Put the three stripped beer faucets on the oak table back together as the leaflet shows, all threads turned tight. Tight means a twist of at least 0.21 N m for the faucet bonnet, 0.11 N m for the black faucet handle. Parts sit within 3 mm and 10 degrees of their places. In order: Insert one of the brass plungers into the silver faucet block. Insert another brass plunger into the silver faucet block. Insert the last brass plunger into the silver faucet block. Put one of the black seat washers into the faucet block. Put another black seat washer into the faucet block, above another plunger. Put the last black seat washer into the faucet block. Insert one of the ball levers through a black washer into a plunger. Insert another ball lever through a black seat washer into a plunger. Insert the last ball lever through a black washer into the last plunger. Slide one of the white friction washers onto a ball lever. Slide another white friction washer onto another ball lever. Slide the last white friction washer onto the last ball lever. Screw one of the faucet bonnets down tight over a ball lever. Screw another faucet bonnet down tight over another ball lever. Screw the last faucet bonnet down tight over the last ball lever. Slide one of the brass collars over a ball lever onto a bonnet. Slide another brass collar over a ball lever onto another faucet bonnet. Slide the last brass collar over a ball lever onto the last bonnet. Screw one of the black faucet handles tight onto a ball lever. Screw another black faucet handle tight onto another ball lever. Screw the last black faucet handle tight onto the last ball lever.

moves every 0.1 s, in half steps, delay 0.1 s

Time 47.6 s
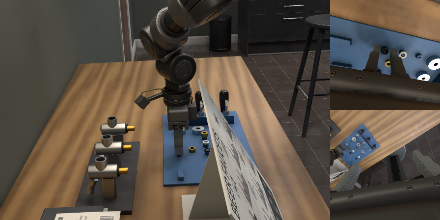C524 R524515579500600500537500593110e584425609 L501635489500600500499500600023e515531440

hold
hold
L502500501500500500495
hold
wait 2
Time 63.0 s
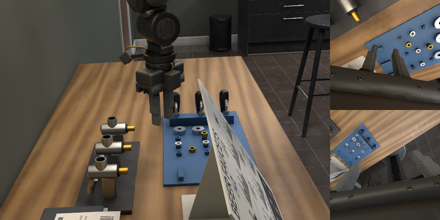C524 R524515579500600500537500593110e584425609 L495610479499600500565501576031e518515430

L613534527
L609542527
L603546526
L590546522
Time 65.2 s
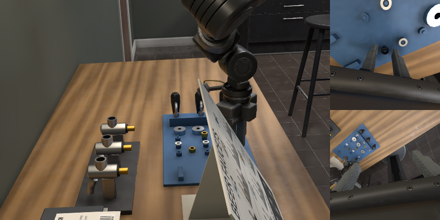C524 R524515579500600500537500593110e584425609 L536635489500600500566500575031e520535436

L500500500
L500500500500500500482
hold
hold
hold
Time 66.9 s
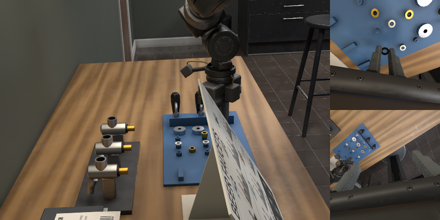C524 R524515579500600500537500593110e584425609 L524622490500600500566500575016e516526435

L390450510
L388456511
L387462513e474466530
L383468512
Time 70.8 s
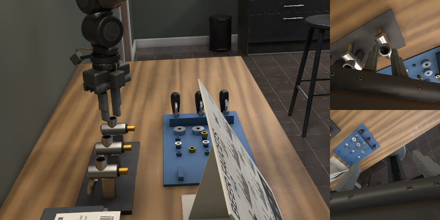C524 R524515579500600500537500593110e584425609 L461614496500600500566500576026e502517461

L512478510
L531470528500502500500
L552470548500504500503
L570474566500506500500
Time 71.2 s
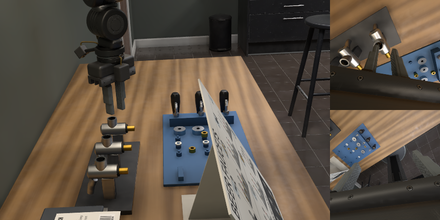C524 R524515579500600500537500593110e584425609 L465610500500600500566500575026e502515460

L580482573500506500500
L584490579501508498500e491494529
L586496579499508497500e486486544
L583506576499508497500e486496550
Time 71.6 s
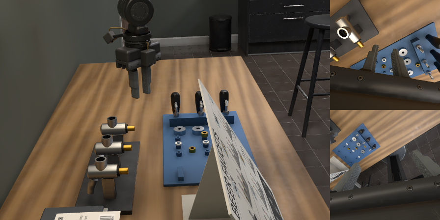C524 R524515579500600500537500593110e584425609 L481606515500600500570500572029e501514462

L579518570500506500500e490516553
L567528561500506500500
L555530551
L539530535501504498500
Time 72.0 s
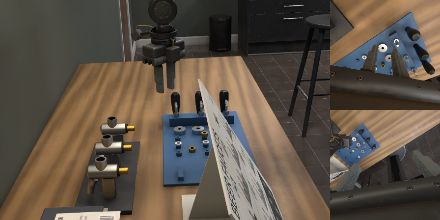C524 R524515580500600500537500593110e584425609 L496610528499600499573501569029e499516472

R500500500 L528528525
L515522513
L506514506
hold
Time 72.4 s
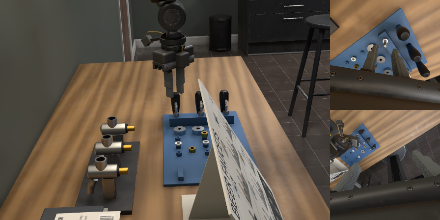C524 R524515580500600500537500593110e584425609 L501615533500600500574500568029e499521478

hold
hold
L501506498
L503514499
L503524499
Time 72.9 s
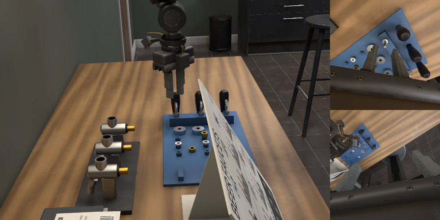C524 R524515580500600500537500593110e584425609 L501616533500600500574500568029e499522478

L502528501
L500530500
L500526500
L500520500
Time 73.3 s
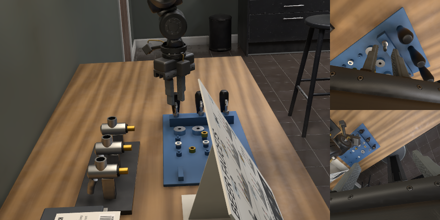C524 R524515580500600500537500593110e584425609 L501622533500600500574500568029e500525479

L501514503
hold
hold
hold
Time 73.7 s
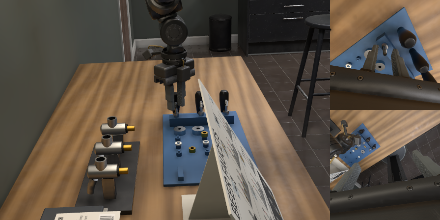C524 R524515580500600500537500593110e584425609 L501625533500600500574500568029e501528479

L500500500500500500471
hold
hold
hold
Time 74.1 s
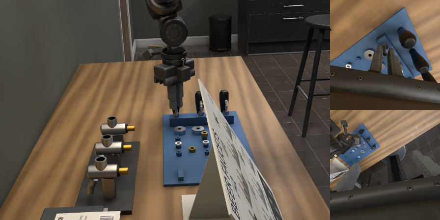C524 R524515580500600500537500593110e584425609 L501625533500600500574500568007e501528479

hold
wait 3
L500486500
L500472500
L500448500e492462493
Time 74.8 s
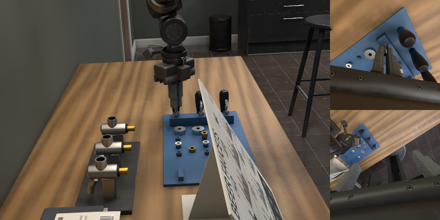C524 R524515580500600500537500593110e584425609 L501622533500600500574500568006e500526479

L499432496e490448486
L488426477e490434478
L479434454e495432455
L468444429e504442434
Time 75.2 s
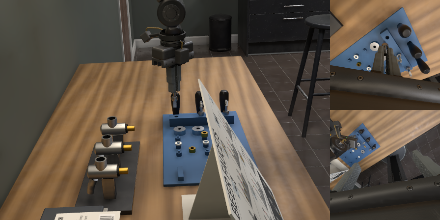C524 R524515580500600500537500593110e584425609 L500610530500600500574500568006e499518476

L460454412e513456416
L453462402e522468408
L452466397500502500500e525470412
L454472400
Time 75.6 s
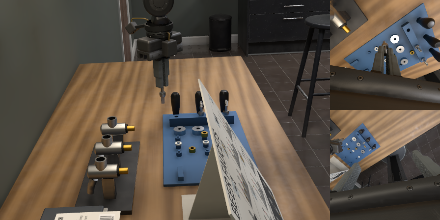C524 R524515579500600500537500593110e584424609 L491601512500600500574500568006e501508460

L452476397
L452478399
L452482397
L450484397e529486446
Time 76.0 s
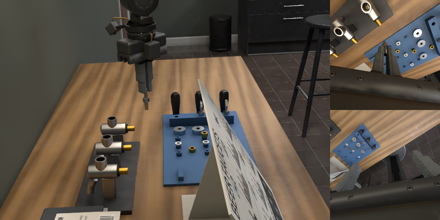C524 R524515580500600500537500593110e584425609 L482597491500600500574500567006e507504444

L451486395e527484452
L451492395e524488463
L452494397
L453500402
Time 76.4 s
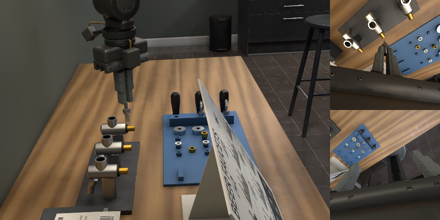C524 R524515579500600500537500593110e584425609 L471594470500600500574499567006e513501435

L457506409499502502500
L462512419
L470514434
L477516453
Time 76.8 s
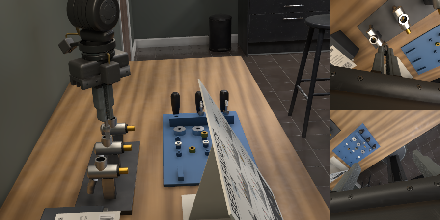C524 R524515579500600500537500593110e584425609 L462596451500600501575500566006e515503432

L485514468
L493510483
L495506494
L500504500
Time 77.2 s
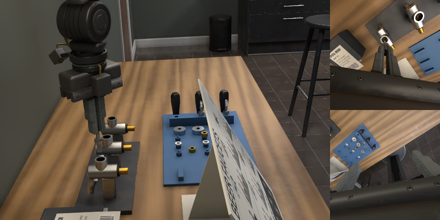C524 R524515580500600500537500593110e584425609 L460598446500600500575500566006e515504432

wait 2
L500498500
hold
L500504500
L502512501
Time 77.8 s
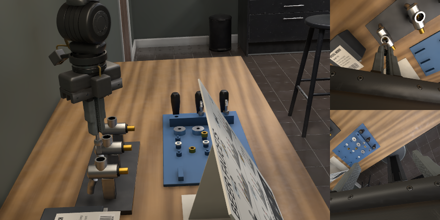C524 R524515579500600500537500593110e584425609 L460599446500600500575500566006e515504433

L502518501
L500520500
L499524502
L500530500
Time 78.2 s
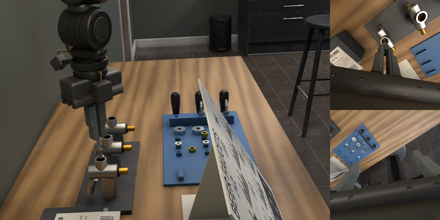C524 R524515579500600500537500593110e584425609 L460603446500600500575500566006e514507434

L500532500
L500528500
L500522500
L500516500
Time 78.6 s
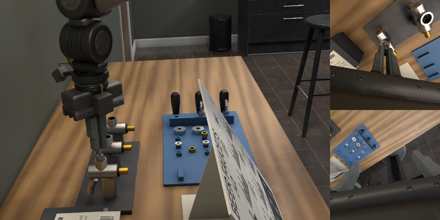C524 R524515580500600500537500593110e584425609 L460608446500600500575500566006e513509435

L502510501
hold
hold
hold
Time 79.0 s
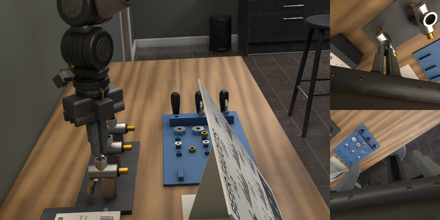C524 R524515580500600500537500593110e584425609 L460611446500600500575500566006e513511435

L500500500500500500514
hold
hold
hold
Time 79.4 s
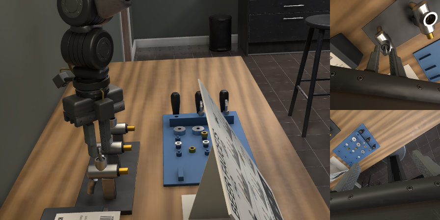C524 R524515580500600500537500593110e584425609 L460611446500600500575500566020e513511435

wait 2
L499488502
L501474503
L507458511e506468487
L516450522500500500508
L533454548
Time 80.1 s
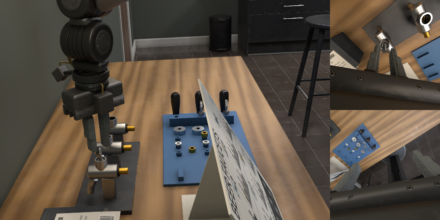C524 R524516579500600500537500593110e584425609 L461605447499600500575500566020e514506433

L550466574
L560480590
L563490595501500498500
L564498597
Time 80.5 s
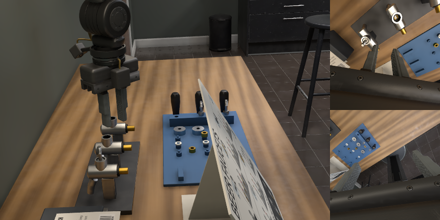C524 R524515579500600500537500593110e584425609 L469599460499600500575501566028e516504430

L565504600e482500524
L565508600
L566510598501498498500
L567512596
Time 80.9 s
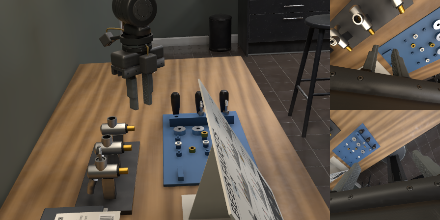C524 R524515579500600500537500593110e584425609 L482599479499600500575500566028e513504434

L564512597
L565516595e465512567
L565518595
L565520595
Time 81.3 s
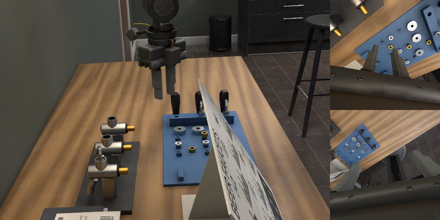C524 R524515579500600500537500593110e584425609 L496602499500600500574500567028e507507446

L563524595
L559528592
L557532585
L549532572e488532586
